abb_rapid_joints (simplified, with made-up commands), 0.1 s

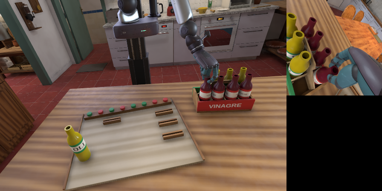R joints -47 55 -7 96 -11 -9 18, 489 388 176, 1 1 -100, 79 61 2, 16, tips 16 30 124, 24 60 125, 7 61 126, -10 43 56, -22 42 51. Torso joints 893. Base. Camera 1122 165 559, -81 -11 -58, -5 99 -12
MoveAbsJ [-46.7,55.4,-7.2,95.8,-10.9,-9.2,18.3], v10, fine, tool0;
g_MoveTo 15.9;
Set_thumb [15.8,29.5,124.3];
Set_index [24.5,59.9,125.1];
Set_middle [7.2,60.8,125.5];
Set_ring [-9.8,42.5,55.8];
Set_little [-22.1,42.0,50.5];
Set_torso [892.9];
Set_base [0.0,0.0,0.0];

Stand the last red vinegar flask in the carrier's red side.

MoveAbsJ [-46.7,55.6,-7.2,95.9,-10.9,-9.4,18.3], v20, fine, tool0;
g_MoveTo 1.2;
Set_thumb [16.8,41.0,121.3];
Set_index [23.0,55.4,124.1];
Set_middle [6.2,53.8,123.0];
Set_ring [-9.9,42.4,56.0];
Set_little [-21.8,42.0,50.4];
